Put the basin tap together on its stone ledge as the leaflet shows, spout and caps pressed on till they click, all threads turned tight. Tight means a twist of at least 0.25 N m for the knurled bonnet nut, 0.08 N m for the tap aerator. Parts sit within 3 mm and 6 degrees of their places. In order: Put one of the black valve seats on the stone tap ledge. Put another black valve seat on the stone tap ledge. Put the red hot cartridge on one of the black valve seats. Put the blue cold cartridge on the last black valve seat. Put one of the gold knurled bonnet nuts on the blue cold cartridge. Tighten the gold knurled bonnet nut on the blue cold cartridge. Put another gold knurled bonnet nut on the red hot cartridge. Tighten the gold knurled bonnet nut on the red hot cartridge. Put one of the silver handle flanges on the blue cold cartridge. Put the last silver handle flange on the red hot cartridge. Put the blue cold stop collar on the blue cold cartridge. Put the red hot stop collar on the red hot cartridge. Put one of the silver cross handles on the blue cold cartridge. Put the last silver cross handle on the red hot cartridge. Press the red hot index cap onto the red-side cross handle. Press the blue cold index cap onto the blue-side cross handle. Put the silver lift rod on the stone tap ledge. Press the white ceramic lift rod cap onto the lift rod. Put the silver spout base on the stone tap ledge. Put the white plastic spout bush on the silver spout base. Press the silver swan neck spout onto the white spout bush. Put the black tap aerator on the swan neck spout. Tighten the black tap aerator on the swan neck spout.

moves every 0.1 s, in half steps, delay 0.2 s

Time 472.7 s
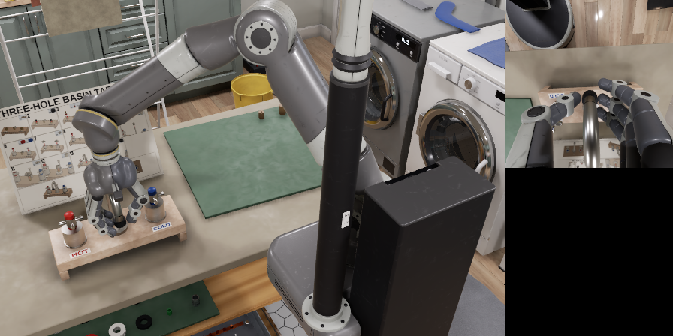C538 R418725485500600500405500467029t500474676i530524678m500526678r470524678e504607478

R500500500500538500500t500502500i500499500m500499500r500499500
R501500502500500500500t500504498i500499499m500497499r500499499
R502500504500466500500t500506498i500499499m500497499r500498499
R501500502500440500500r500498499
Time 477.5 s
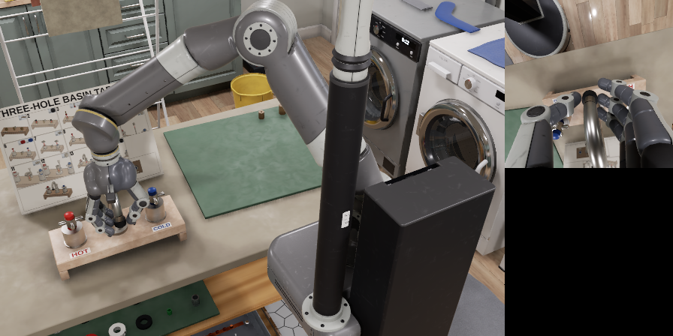C538 R418725485500600500401500490026t500475675i530523678m500525678r470523678e504607477

R499498503500450500500t500510497i500496499m500492498r500496500
R499498503500424500500t500510497m500491498r500497500
R496500502500404500500i500497500m500490497
R496500502500396500500t500510497r500498500
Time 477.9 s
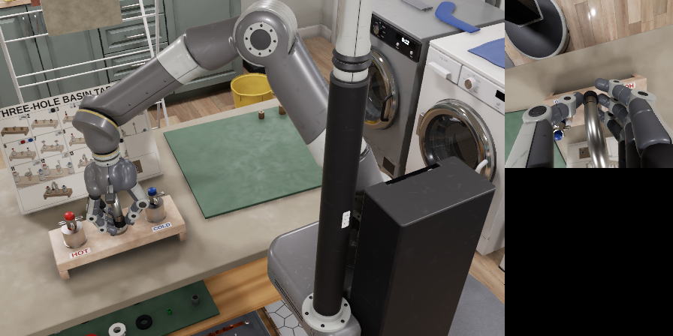C538 R419725485500600500404500472023t500479674i530517676m500525678r470517676e505607479

R496498502500394500500
R496500500500394500500t500509497
R496500500500394500500t500507498m500491498
R497500499500424500500t500503499m500496499
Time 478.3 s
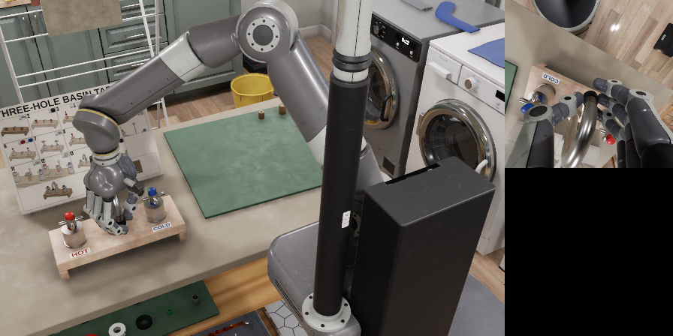C538 R419725486500600500451500413022t500480675i530515676m500525678r470515676e505609484

R498500496500466500500t500499500i500501500m500500499r500501500
R496500497500516500500t500498500i500502500m500501500r500502500
R499500498500562500500t500498500i500504500m500503500r500504500
R501498497500588500500t500498500r500504500
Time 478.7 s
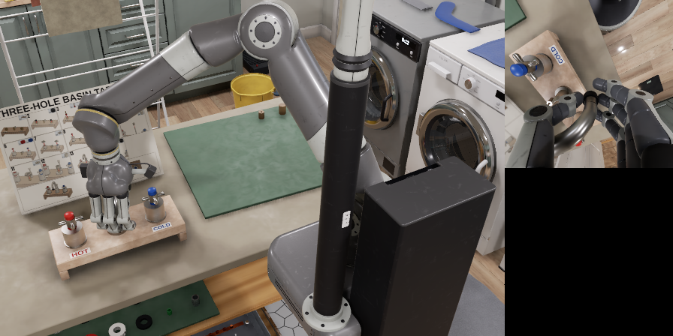C538 R418725486500600500490500401025t500478675i530515676m500526678r470515676e505610486

R503498496500598500500m500501500
R502500499500602500500t500499499m500498500
R502500499500604500500
R502500499500594500500t500499500i500504501r500503501
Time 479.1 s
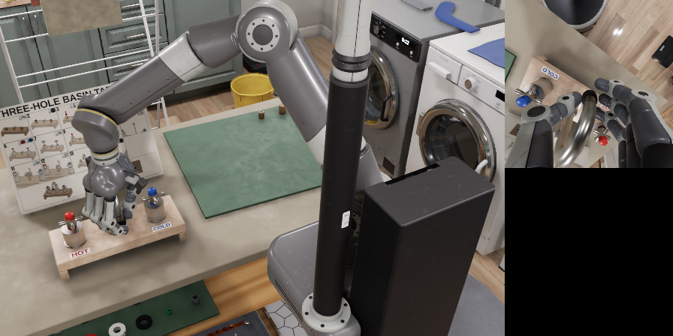C538 R418725485500600500430500429029t500475675i530518676m500528678r470519676e505608481

R504500498500578500500t500498501i500503502r500503502
R504500498500552500500t500502502i500499502m500495500r500499502
R503500501500522500500m500498500
Rt500504500i500496500m500499499r500495500
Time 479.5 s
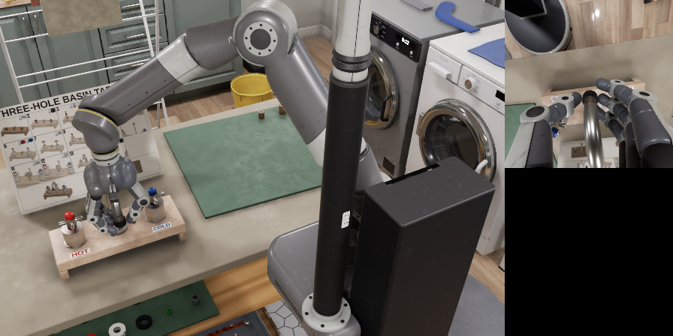C538 R419725485500600500402500482028t500475675i530521677m500526678r470521677e504607477

R501500502t500505500m500500499r500497500
Rt500505498i500498499m500495499r500498499
Rt500509496i500496498m500491498r500496498
Rt500512495i500494498m500489498r500495498
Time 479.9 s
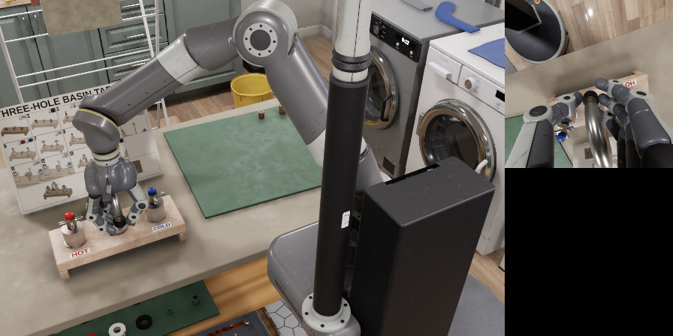C538 R419725485500600500400500492025t500478676i530518678m500527678r470517678e504607477

Rm500490497
Rt500512496i500496499m500489497r500496499
Rm500488497
Ri500498500
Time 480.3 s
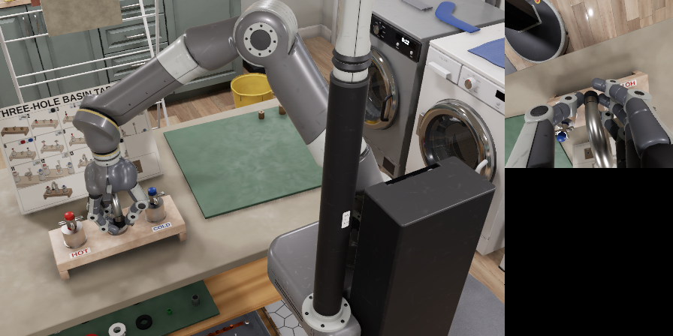C538 R419725485500600500400500492022t500481675i530512676m500526678r470512676e504607477

Rm500487497
Rr500499500
R498498501500492500500
R498498501500482500500
R499500503500472500500t500510496
R499500503500466500500r500501500
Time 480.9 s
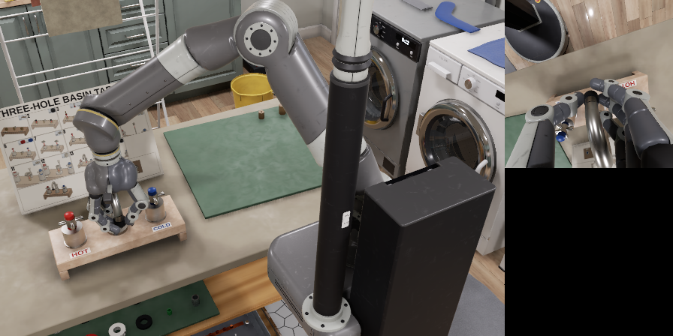C538 R419725485500600500401500488022t500480675i530510676m500526679r470510676e505607477

R498500501500466500500t500509497i500501500m500488497
R500500500500470500500
R498500501502474499500t500508497
R497500504502480499500
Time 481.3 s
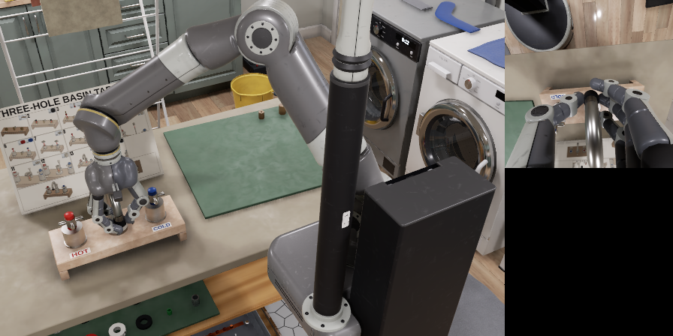C538 R419725485500600500406500465022t500480675i530510676m500526679r470511676e505607479

R497500504500488500500
hold
hold
hold
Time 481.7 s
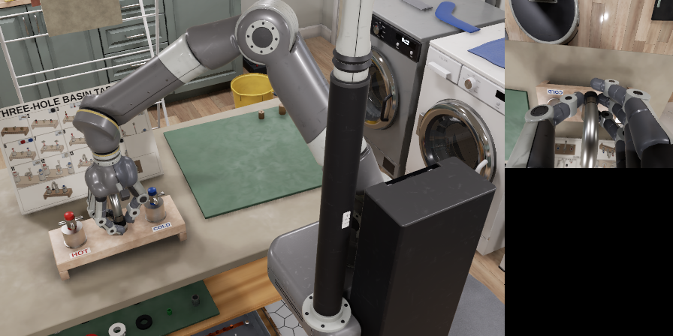C538 R419725485500600500411500454022t500480675i530511676m500526679r470511676e505607479

hold
R498500501500490500500
R498500501500480500500
R497500504500476500500
R498500501500478500500
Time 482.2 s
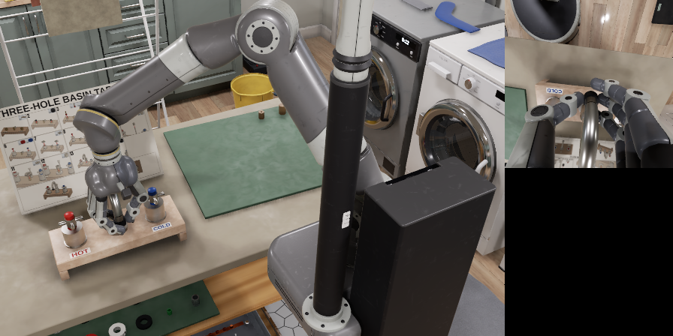C538 R419725485500600500415500447022t500480675i530511676m500525679r470511676e505608480

hold
R500500500500496500500
hold
hold
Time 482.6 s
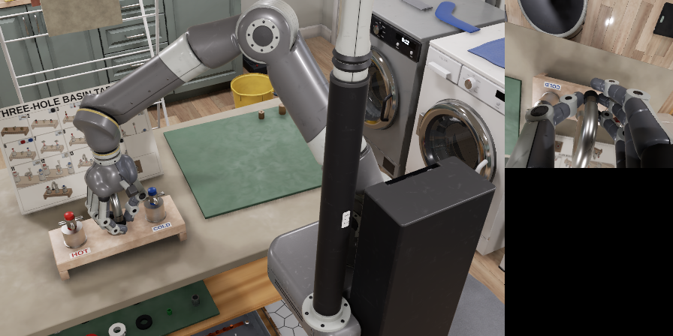C538 R419725486500600500420500439022t500480675i530511676m500525679r470511676e505608481

hold
Rt500505498m500494498
Rt500501500m500499500
Rt500498500i500502500m500501500r500502500
Rt500497500i500503500m500503500r500503500
Rt500496500i500505500m500504500r500505500
Rt500492500i500512501m500507499r500512501
Rt500487500i500518502m500509499r500517502
Ri500516502m500505499r500515502
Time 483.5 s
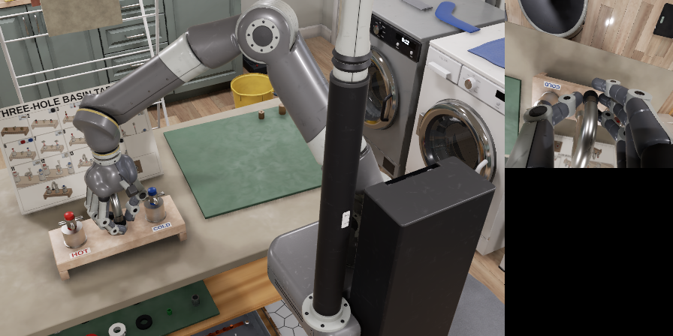C538 R419725486500600500421500439030t500476676i530515676m500529679r470515676e505608481

Rt500493500m500501500r500510501
hold
Ri500502500r500503500
hold
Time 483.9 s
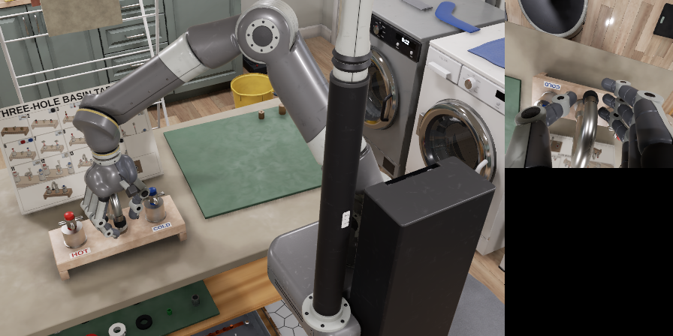C538 R419725486500600500421500439047t500465676i530532678m500535678r470531678e505608481

Ri500501500
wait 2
R505500488500506500500t500492500i500509500m500508499r500508500
R510500476500512500500t500483500i500517500m500516499r500517500
R517498464500518500500t500484500i500516500m500515500
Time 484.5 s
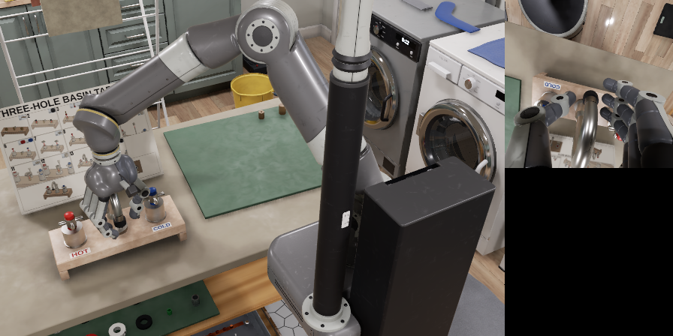C538 R419725485500600500420500440049t500463676i530535678m500535678r470535678e505607480

R522498452500520500500
R527498440500514500500m500504500r500504500
R530494437
R529474439
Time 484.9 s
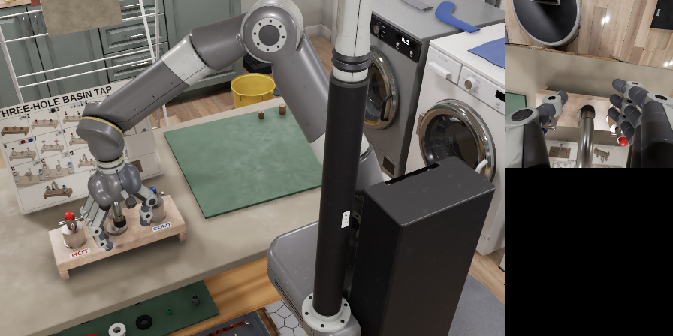C538 R424725475500600500413500451078t500449676i530550678m500550678r470550678e508604475

R525450448
R520430460
R514422470
R509420479
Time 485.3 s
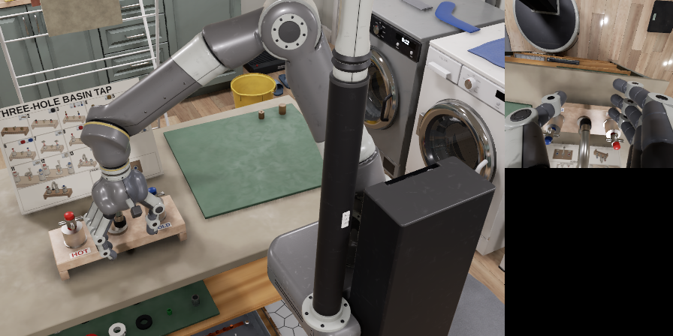C538 R429717464499600500413500451079t500448676i530550678m500550678r470550678e514600470

R509426482
R507444487
R502466492
R499484498
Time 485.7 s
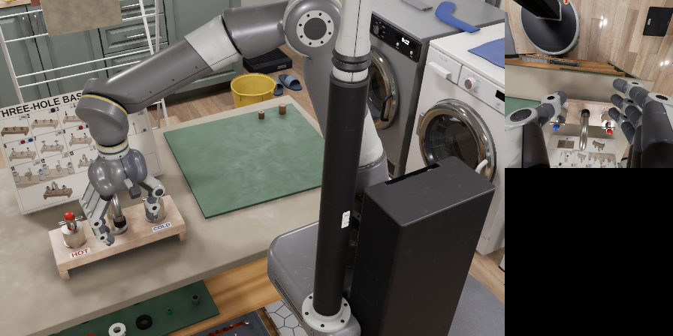C538 R432699459499600500413499451079t500448676i530550678m500551678r470550678e524596463

hold
hold
hold
hold
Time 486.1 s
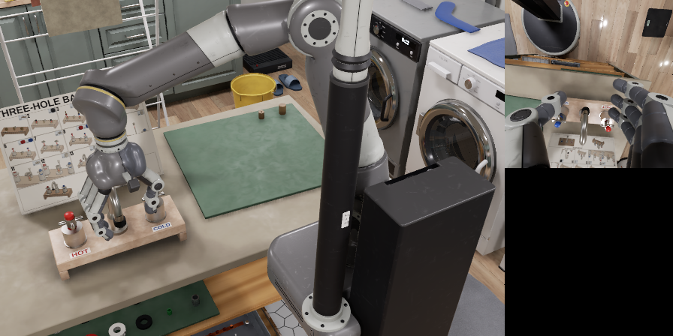C538 R431697459500600500413500451079t500448676i530550678m500551678r470550678e525595463

hold
hold
hold
hold
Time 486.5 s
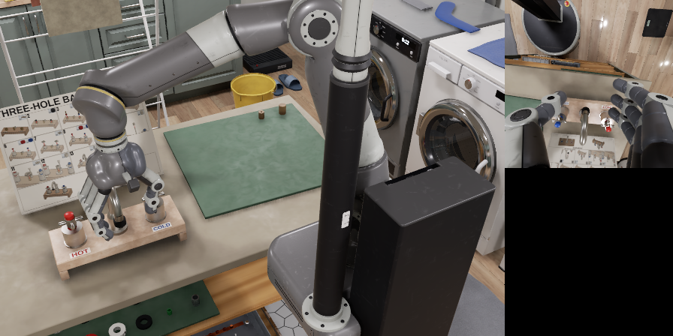C538 R431697459500600500413500451079t500448676i530550678m500551678r470550678e525595463

hold
hold
hold
hold
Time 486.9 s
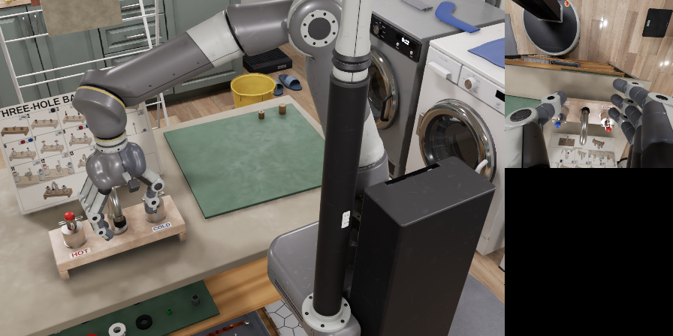C538 R431697459500600500413500451079t500448676i530550678m500551678r470550678e525595463

done
